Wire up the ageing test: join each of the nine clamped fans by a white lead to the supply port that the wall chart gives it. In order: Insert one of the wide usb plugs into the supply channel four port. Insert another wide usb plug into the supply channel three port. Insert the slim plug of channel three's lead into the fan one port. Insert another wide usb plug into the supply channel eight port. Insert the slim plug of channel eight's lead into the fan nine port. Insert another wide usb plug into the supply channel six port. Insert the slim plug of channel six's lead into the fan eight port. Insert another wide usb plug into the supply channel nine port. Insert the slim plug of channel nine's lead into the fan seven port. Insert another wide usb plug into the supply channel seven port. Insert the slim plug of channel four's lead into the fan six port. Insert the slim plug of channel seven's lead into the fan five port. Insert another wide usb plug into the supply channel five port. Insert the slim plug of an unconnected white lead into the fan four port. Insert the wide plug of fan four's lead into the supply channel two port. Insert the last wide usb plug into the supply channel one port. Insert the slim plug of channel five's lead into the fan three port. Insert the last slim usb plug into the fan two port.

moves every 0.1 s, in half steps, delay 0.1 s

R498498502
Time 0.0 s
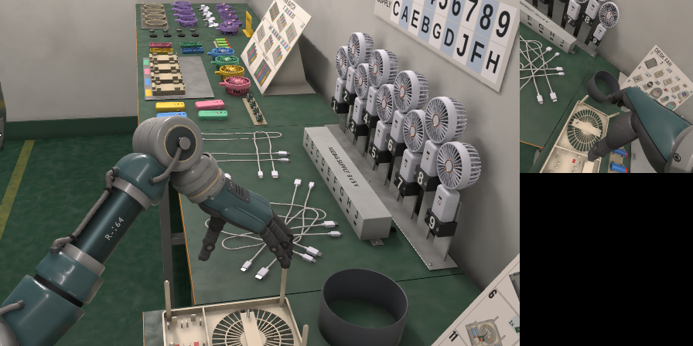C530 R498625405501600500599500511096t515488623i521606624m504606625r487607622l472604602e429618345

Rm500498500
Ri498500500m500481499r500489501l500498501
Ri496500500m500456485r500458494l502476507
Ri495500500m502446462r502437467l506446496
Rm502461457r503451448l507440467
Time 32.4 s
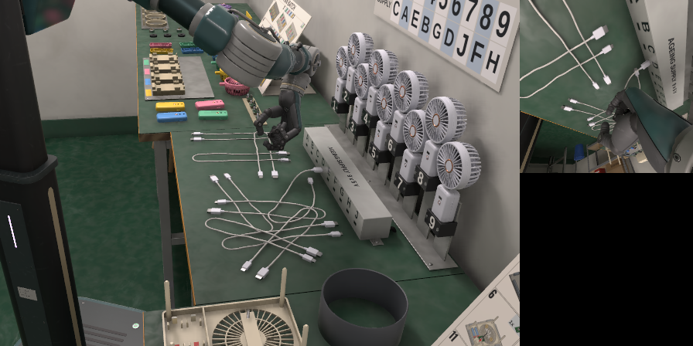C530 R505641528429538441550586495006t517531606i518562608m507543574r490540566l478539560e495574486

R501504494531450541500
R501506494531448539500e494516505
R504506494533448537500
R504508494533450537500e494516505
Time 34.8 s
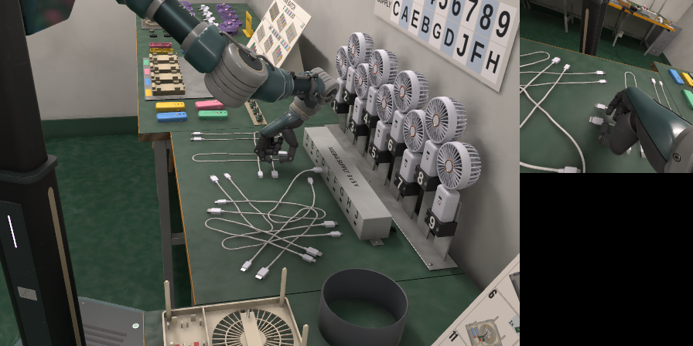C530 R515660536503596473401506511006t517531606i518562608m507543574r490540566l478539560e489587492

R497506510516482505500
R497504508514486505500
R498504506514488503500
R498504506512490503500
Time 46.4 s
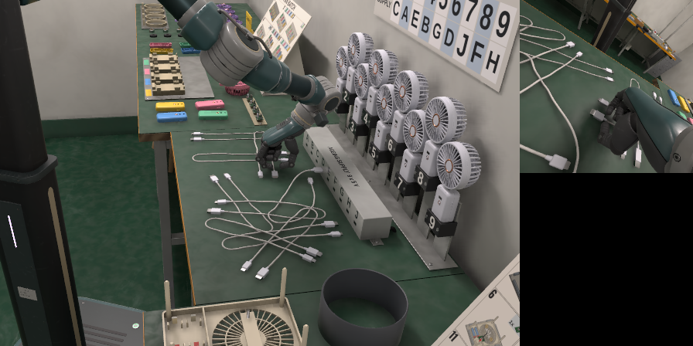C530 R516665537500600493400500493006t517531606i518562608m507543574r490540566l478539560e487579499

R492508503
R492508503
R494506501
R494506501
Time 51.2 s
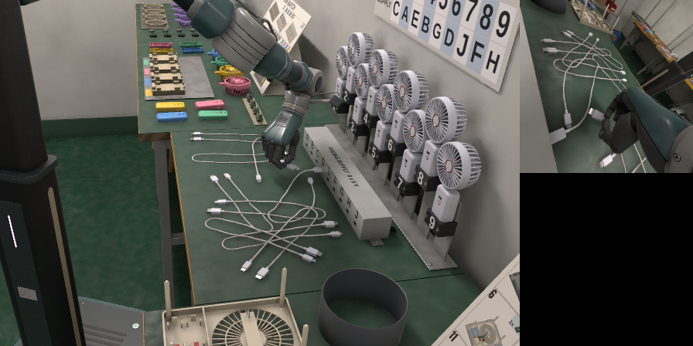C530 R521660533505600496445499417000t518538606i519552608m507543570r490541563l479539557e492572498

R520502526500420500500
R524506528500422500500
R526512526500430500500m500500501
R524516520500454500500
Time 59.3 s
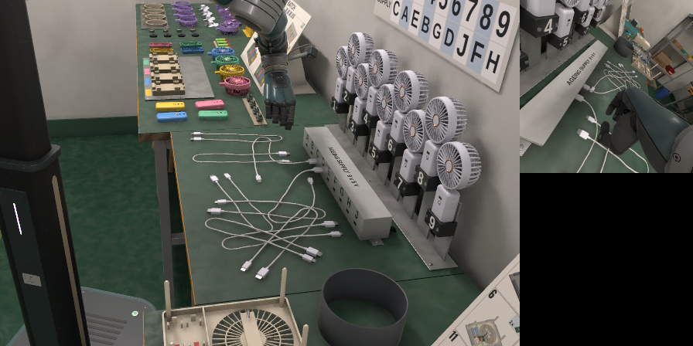C530 R521644556505600499517498402006t517532606i518562608m506543574r490540566l479539560e499556513

hold
hold
hold
R479500486500516498500
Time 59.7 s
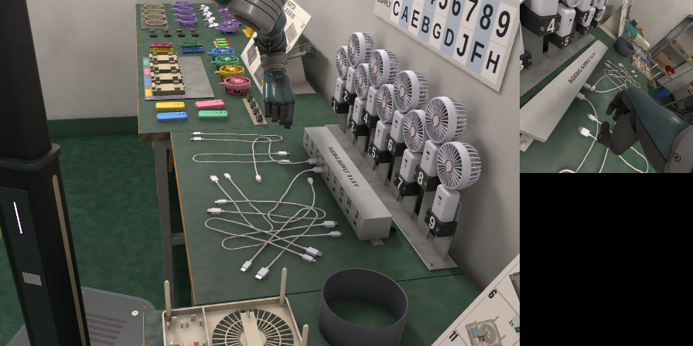C530 R520644557505600498517498402006t517532606i518562608m506543574r490540566l479539560e499556514

R462502473500534496500
R459508464501556492500
R467514461501572490500
R473518462499580490500
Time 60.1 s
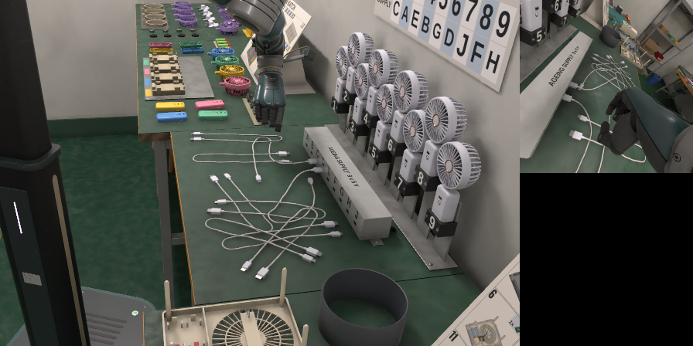C530 R515645553507600497494498400006t517532606i518562608m506543574r490540566l479539560e498557511

R475518462497582490500e484522479
R477520464495582492500e480524476
R479520464495582492500e480520474
R479520464495582492500e480518470
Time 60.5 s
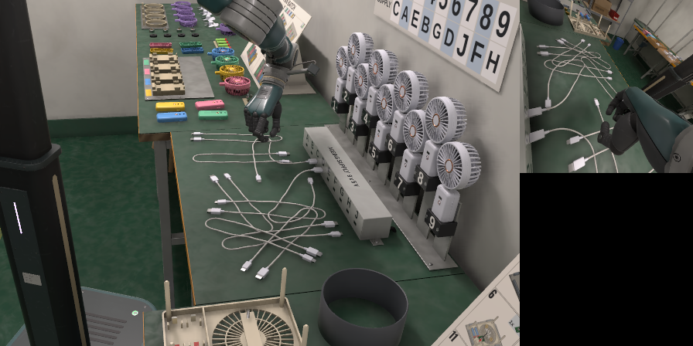C530 R510649545511599490438499422006t517532606i518562608m506543574r490540566l479539560e495561507

R479524464493580493500
R481534466490576495500
R484542471492568495500
R490544481496542498500
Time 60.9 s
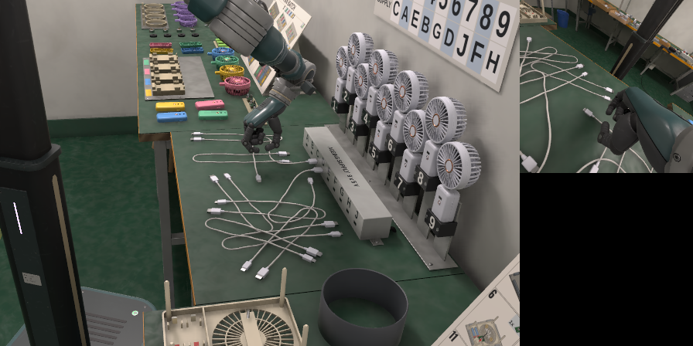C530 R506655537506598479405500470006t517532606i518562608m506543574r490540566l479539560e490565501

R495538494
R498522502500502500500
hold
hold
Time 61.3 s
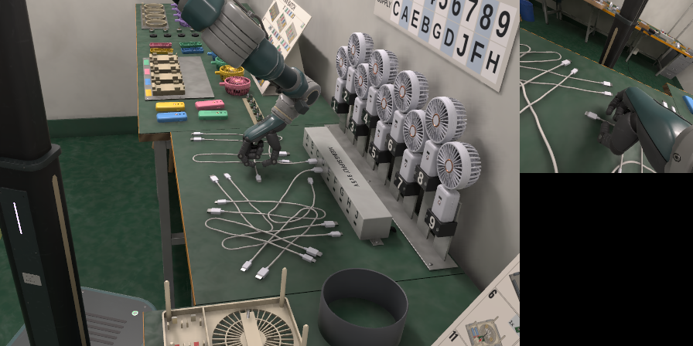C530 R505663534502597476401500489006t517532606i518562608m506543574r490540566l479539560e487570501

hold
R498498498
R498500496500498498500
R499500492500496498500
R499502490500494500500
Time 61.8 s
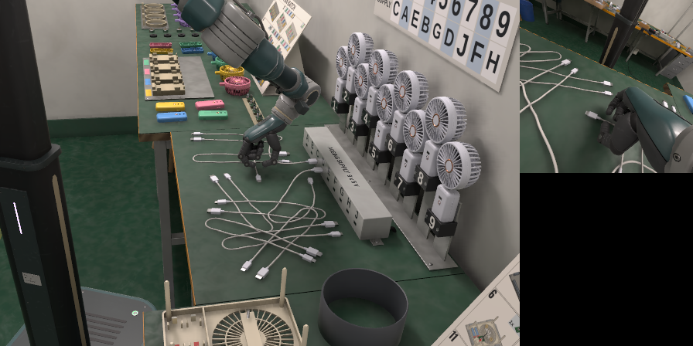C530 R505663534503597476401500489006t517532606i518562608m506543574r490540566l479539560e487570501

R499502492500494500500
R499502492500494500500
R497502492500494500500
R497502490500494500500
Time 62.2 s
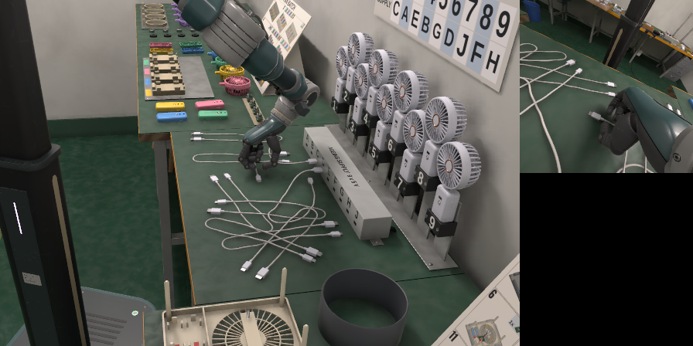C530 R505664532504597476401500484006t517532606i518562608m506543574r490540566l479539560e487570500

R499502492
R496504496500498500500
R494506499
R492508501
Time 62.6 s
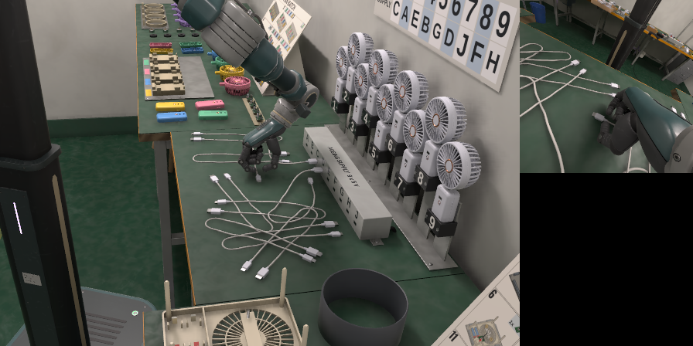C530 R505665531504597476402500481006t517532606i518562608m506543574r490540566l479539560e487569500

R492508501
R492508501
R494506501
R494506499
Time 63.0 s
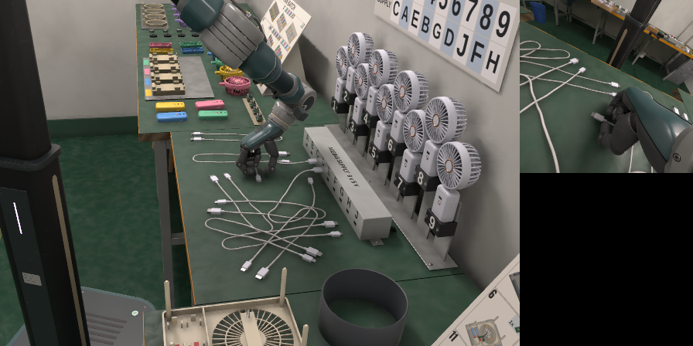C530 R504667531504597476402500481006t517532606i518562608m506543574r490540566l479539560e486571501

R494506499
R494506501
R494506501
R494506501
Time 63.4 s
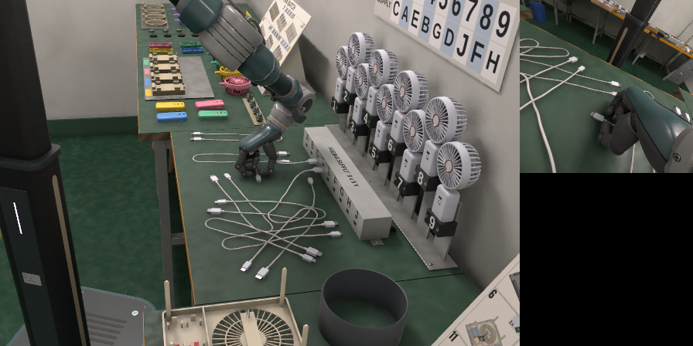C530 R503668531504597476402500481006t517532606i518562608m506543574r490540566l479539560e486572501

R498498500
hold
hold
hold
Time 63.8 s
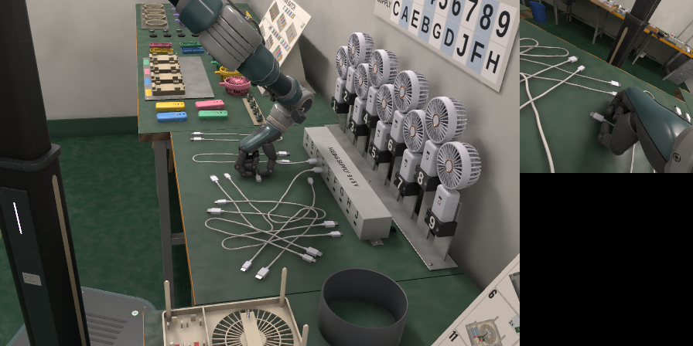C530 R503668531504597476402500481006t517532606i518562608m506543574r490540566l479539560e486572501

hold
hold
R498502500
R498506500
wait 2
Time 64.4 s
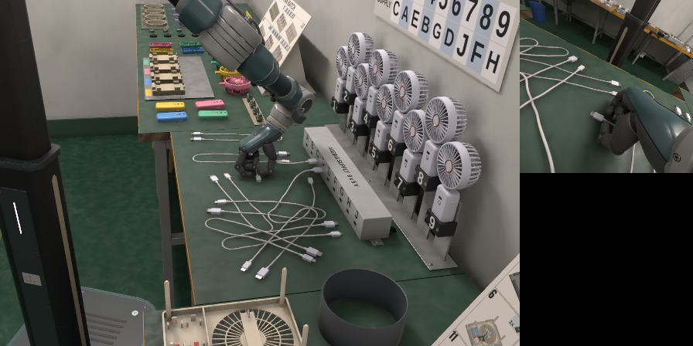C530 R503668531504597476402500481006t517532606i518562608m506543574r490540566l479539560e486572502

Rt500502501i500498500
Rt500504501i501495501
hold
Ri501495500
Rt499502500i500495500
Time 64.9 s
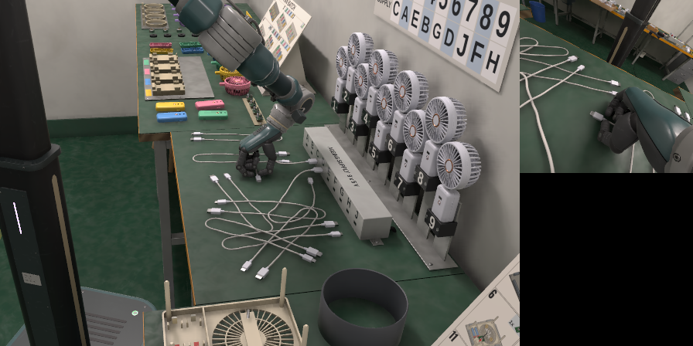C530 R503668532504597476402500481001t518535606i519558608m506543574r490540566l479539560e486572502

Ri500495500
Rt499502500i500495500
Rt500503500
Rt500500501i500500501
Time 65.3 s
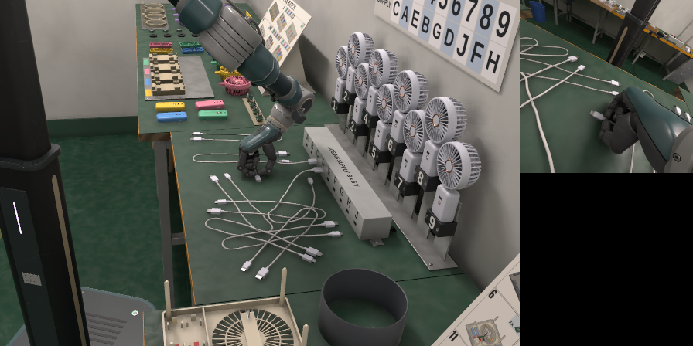C530 R503668532504597476402500481000t518537606i519553608m506543574r490540566l479539560e486572502

Rt500503499i500497498r500500499l500500499
R498504498i501496498m500500499
R496496498m500500498r500500498l500500498
R496488498
R498480500
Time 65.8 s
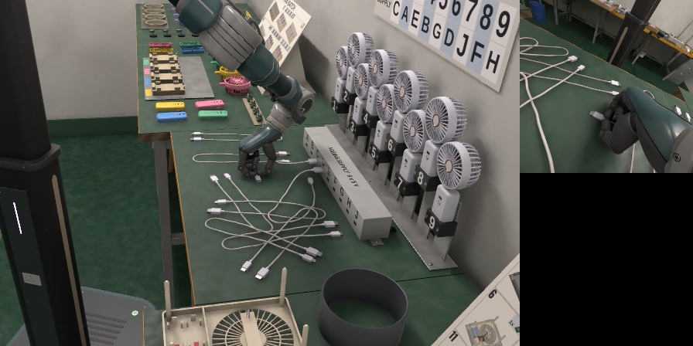C530 R503668532504597476402500481000t518537606i519552607m506543573r490540565l478539559e486572502

R498476500t500504498i500495498m500500498r500501499l501501499
R496474500t501505497i501495497r500501498l501501498
R498474500t501506497i501494497m500500497r500500497
R498484498t501507497r499500497l500500498
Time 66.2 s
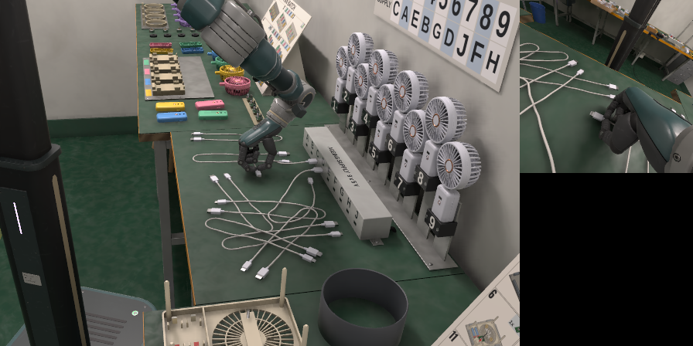C530 R503664531505597476402500481000t518537606i519552608m507543570r490541563l479540557e487569499

Ri501493496m500500498l500500498
R498498500t501508496i502492495m500501498r500501498
Rt501509495m500501498l500501498
hold
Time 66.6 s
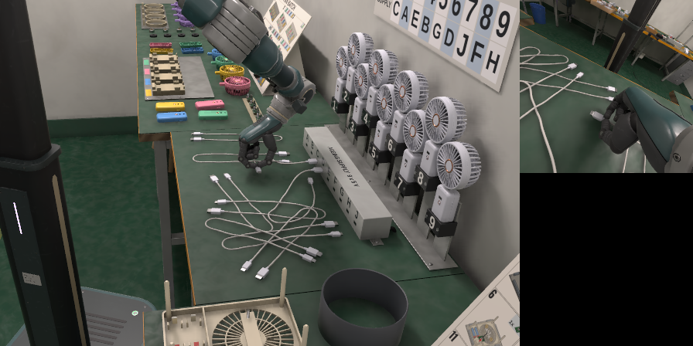C530 R503662531504597476402500481000t518537606i519551608m507544567r490541559l479540554e488567498

Rt501510495i502491494m500500498r500501498
Rt501511494i502490493m500500498l500500499
R498500500
Rt501512494i502489493m500501498r499501499l500501499
hold
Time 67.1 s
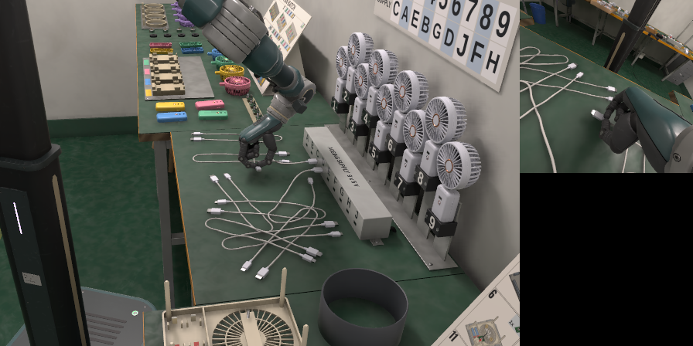C530 R503662531504597476402500481000t518538606i520551608m507544565r490542557l478541552e488567498

hold
R497488514500486498500
R498478528502470498500
R498464546502452498500
